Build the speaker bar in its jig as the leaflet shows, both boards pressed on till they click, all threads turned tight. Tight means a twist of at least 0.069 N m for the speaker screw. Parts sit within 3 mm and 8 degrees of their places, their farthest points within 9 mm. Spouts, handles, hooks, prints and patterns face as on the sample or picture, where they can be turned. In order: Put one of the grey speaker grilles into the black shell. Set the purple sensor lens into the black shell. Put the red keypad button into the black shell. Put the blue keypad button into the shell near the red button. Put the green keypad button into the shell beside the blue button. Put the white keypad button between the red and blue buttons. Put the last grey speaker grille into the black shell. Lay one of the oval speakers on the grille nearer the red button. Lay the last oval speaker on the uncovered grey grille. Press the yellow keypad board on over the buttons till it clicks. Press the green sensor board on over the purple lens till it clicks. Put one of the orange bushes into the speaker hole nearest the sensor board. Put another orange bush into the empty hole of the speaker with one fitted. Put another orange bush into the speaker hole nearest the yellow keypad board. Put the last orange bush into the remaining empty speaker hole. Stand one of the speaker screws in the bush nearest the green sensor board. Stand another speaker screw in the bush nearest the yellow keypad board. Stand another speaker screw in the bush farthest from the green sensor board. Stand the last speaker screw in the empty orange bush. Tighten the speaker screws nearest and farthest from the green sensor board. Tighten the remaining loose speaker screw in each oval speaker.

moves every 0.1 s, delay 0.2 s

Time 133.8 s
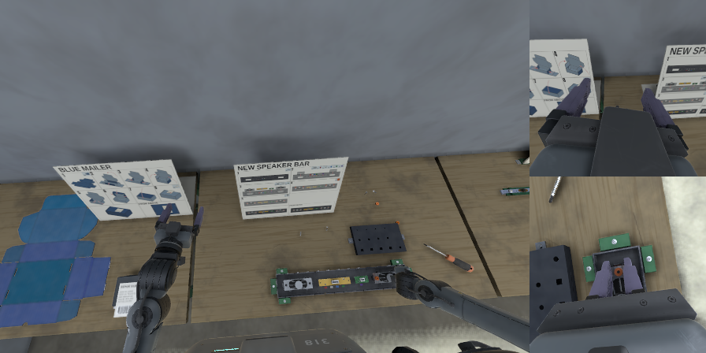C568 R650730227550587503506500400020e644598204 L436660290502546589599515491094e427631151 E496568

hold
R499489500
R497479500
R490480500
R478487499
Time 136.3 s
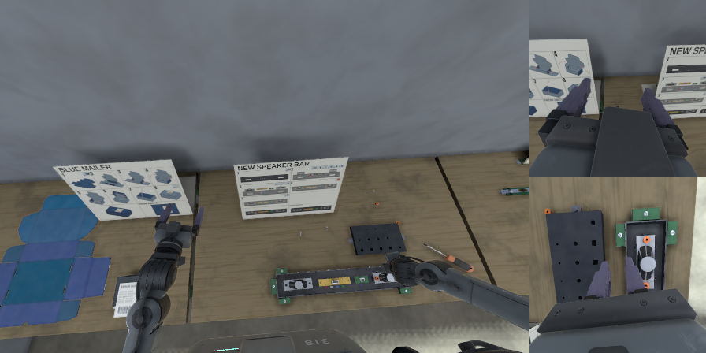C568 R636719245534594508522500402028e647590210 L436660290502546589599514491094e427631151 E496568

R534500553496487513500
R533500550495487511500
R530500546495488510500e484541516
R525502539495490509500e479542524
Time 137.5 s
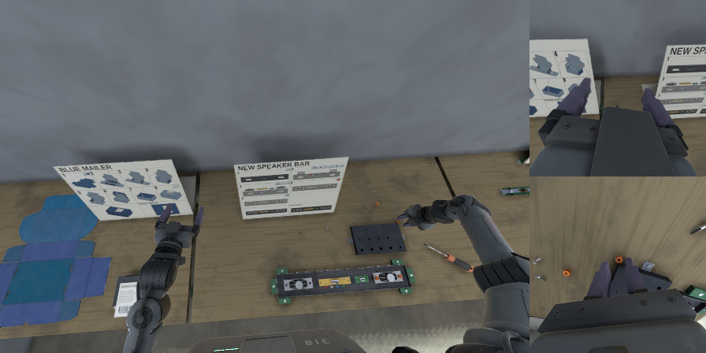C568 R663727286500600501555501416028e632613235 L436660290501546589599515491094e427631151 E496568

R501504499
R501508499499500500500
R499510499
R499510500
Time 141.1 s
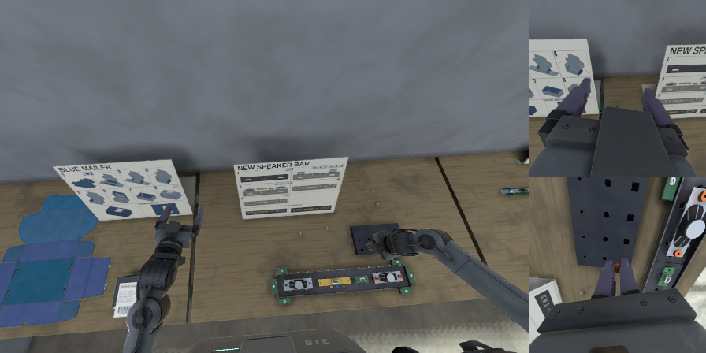C568 R612719257500600500534500406014e641603204 L436660290502546589599515491094e427631151 E496568

R444500469500507501500e484520479
R444501468500507501500
R445501468500507500500
R445500468500507500500
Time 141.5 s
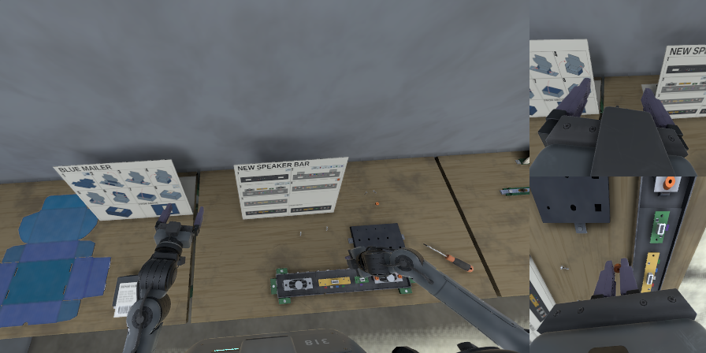C568 R587719243500600500522500402014e636611196 L436660290501546589599515491094e427631151 E496568

R446500469500507500500
R449501471500507500500
R460508478500505501500
R475517486500503501500
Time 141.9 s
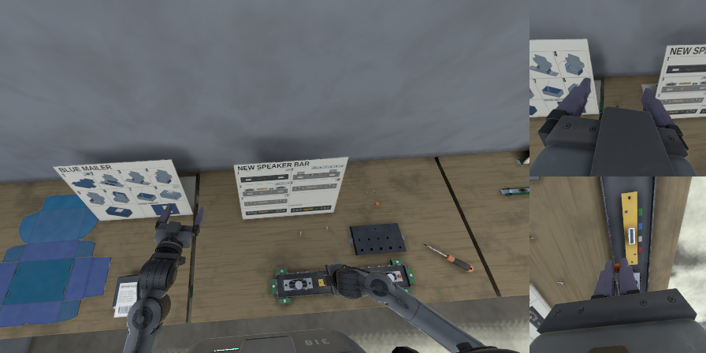C568 R566719231500600500513500401014e626620187 L436660290501546589599515491094e427631151 E496568

R489523494500502500500
R497523498
R499515500
hold
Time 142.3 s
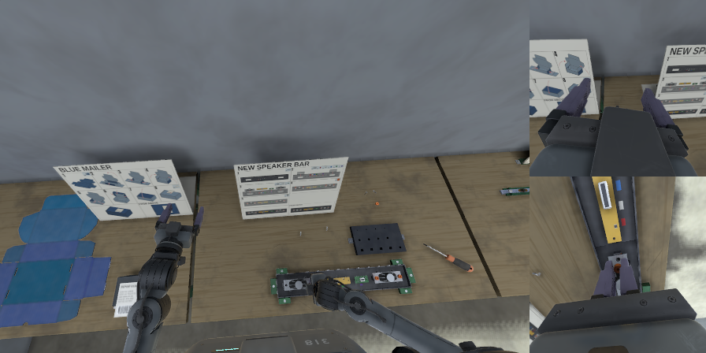C568 R550725222500600499506499400014e621626189 L436660290501546589599515491094e427631151 E496568

hold
hold
R501502500501500500500
R501505500
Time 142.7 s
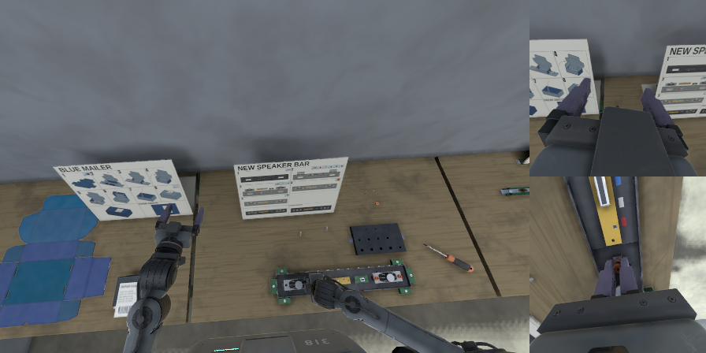C568 R550729222500600499505499400014e620627189 L436660290502546589599514491094e427631151 E496568

R501505500
R500505500
R500504500
hold
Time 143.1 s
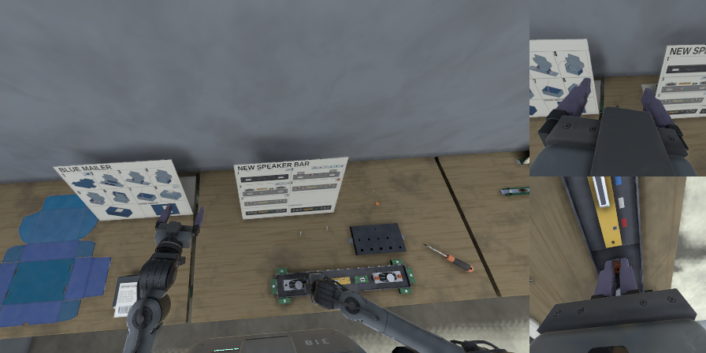C568 R550731222500600500505500400014e620627190 L436660290502546589599515491094e427631151 E496568

hold
hold
R500500500500500500510
R500501500500500500506
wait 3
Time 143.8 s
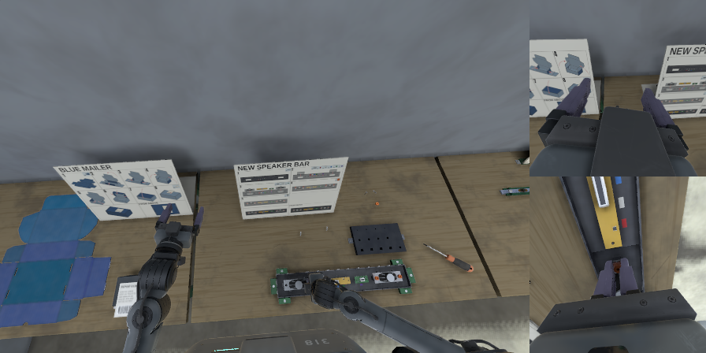C568 R550732222500600500505500400019e620628190 L436660290502546589599514491094e427631151 E496568

hold
hold
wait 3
R500490500
R501480501
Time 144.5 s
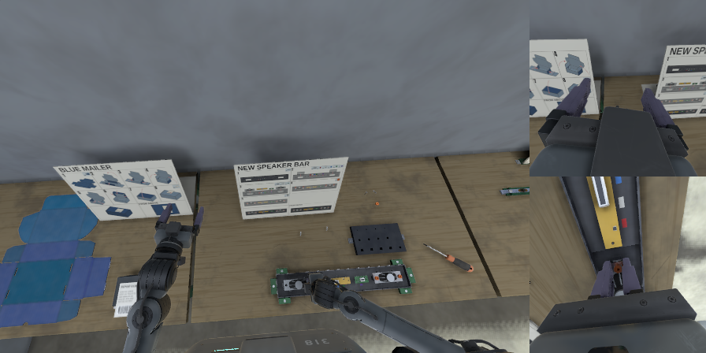C568 R550732222500600500505500400020e620628190 L436660290502546589599515491094e427631151 E496568

R505474505500502500500
R511473510500504500508
R521482521500507500500
R532494531500510500500
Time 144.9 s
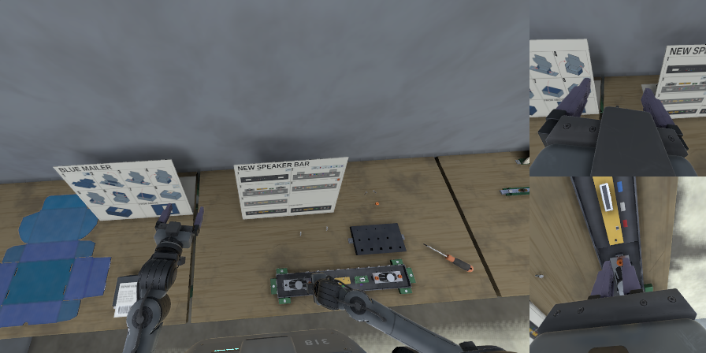C568 R552723224500600500503500400020e622625189 L436660290502546589599514491094e427631151 E496568

R540500538500513500500
R544500540499514500500
R545500541499514500500
R544500542500514499500
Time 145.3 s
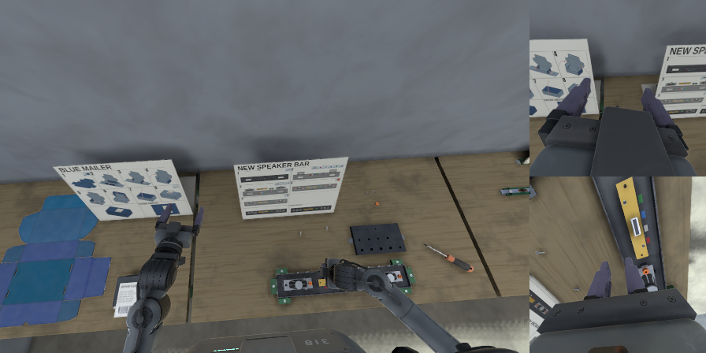C568 R564720235500600501490501401028e620624182 L436660290502546589599514491094e427631151 E496568

R544500542500514499500
R543500542500514500500
R543500542500514500500
R544499541500514500500
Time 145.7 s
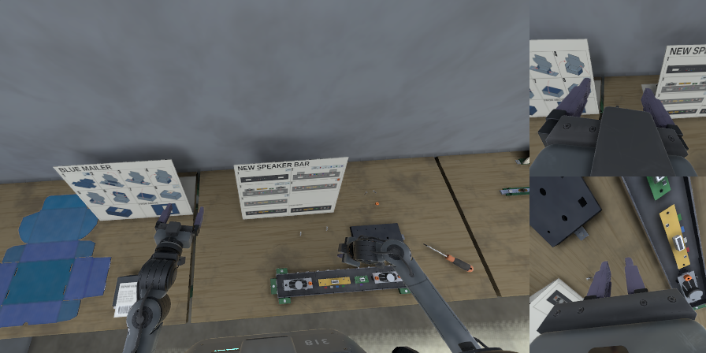C568 R587720256500600500466500406028e617629187 L436660290502546589599515491094e427631151 E496568

R544499541500514500500
R544500541500514499500e501505534
R544500542500514499500e500504536
R543500542500514500500
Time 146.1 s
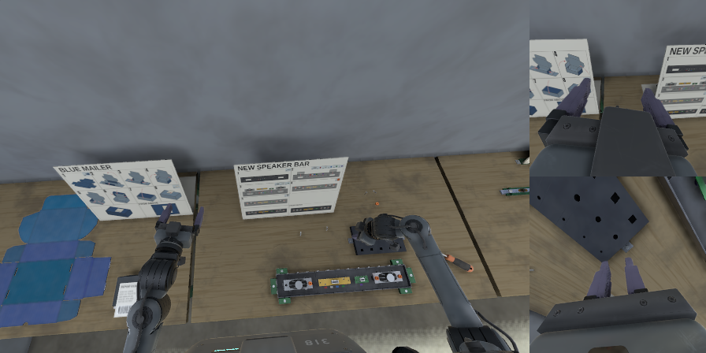C568 R606720274499600500446500416028e618632200 L436660290502546589599514491094e427631151 E496568

R544499541500514500500
R544499541500514499500
R542500540500514499500
R541501539500514499500
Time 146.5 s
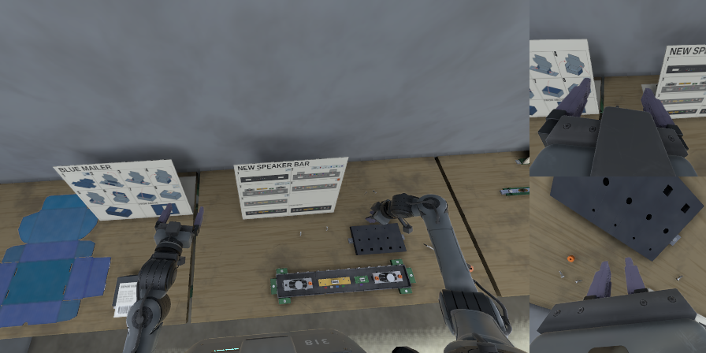C568 R626720292499600500429499429028e619632218 L436660290501546589599515491094e427631151 E496568

R534503531500511499500
R524506522500507499500
R512515511500504499500
R504521504
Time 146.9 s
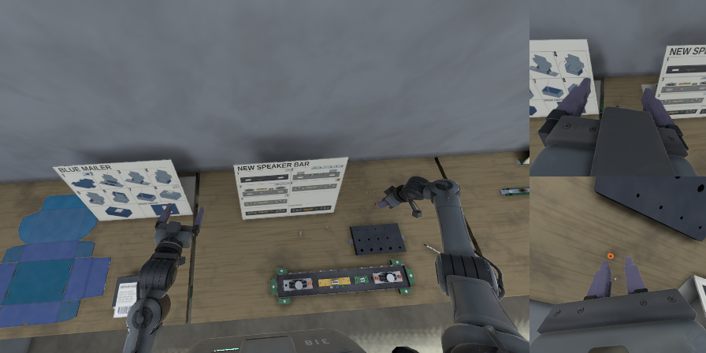C568 R642720307500600500417500444028e619626238 L436660290502546589599514491094e427631151 E496568

R500515499
R500505499
R501501500
hold
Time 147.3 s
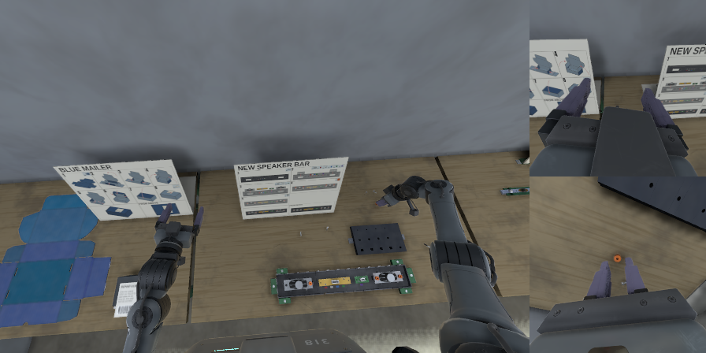C568 R644727308500600500416500446028e617625245 L436660290501546589599515491094e427631151 E496568

hold
R500500500500505500500
R500500500500512500500
R500500500500521500500
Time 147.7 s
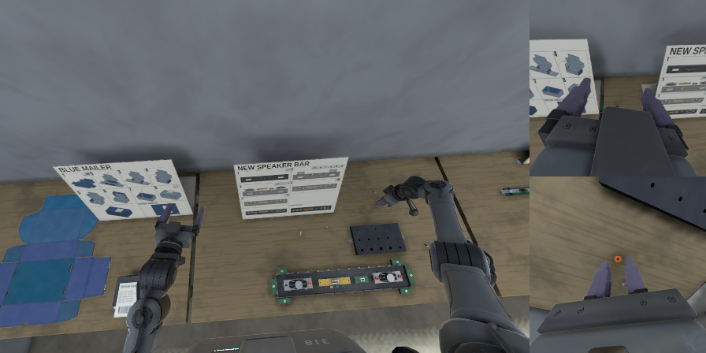C568 R644727309500600500416500446028e617625245 L436660290502546589599515491094e427631151 E496568

R500500500500528500500
R500501500500528500500
R500502500500522500500
R500506500501513500500
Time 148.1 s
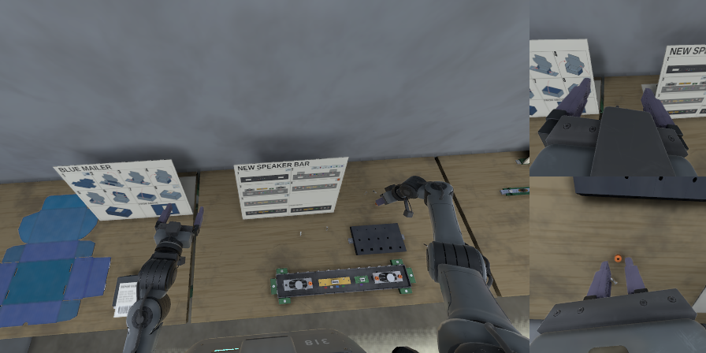C568 R644727309500600500403500478028e615626245 L436660290502546589599515491094e427631151 E496568

R500510500500506500500
R500515500
R500517501
R500514500
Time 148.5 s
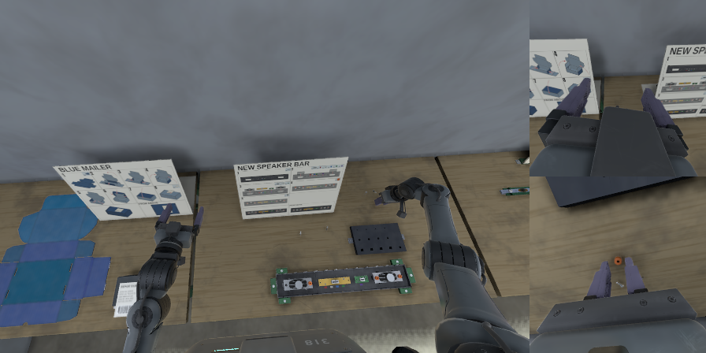C568 R644729309500600500400500495028e614627245 L436660290502546589599515491094e427631151 E496568

R500508500501499500482
R501504500
R501501500500500500500
R500500500
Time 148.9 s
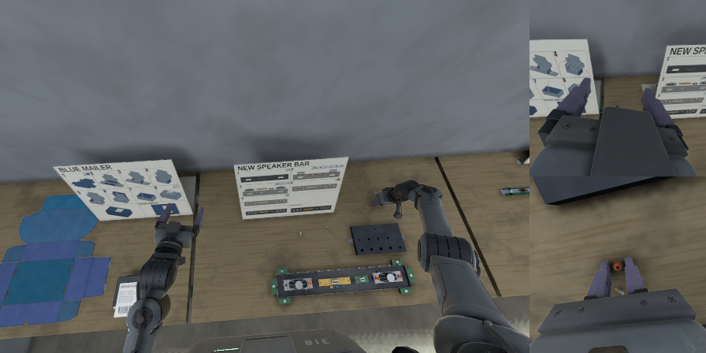C568 R644735309500600500400500495028e612626250 L436660290501546589599515491094e427631151 E496568

hold
hold
hold
hold
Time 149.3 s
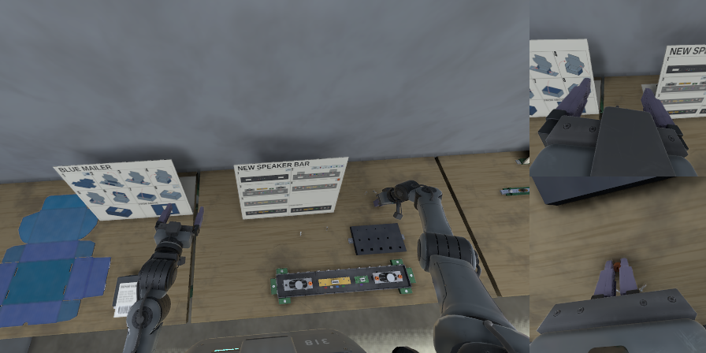C568 R644735309500600500400500495013e612626250 L436660290502546589599514491094e427631151 E496568

R500492501
R500482500
R499469498
R495462496500498500500
R484470488500494500500e504511471
